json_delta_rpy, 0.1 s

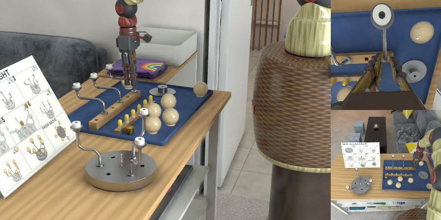R 627 -342 942, -6 2 -100, -34 -94 0, 23. Base. Camera 436 1673 1602, 3 -93 -36, -100 -3 0

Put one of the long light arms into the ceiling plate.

{"arm": {"grip": 0.00}}
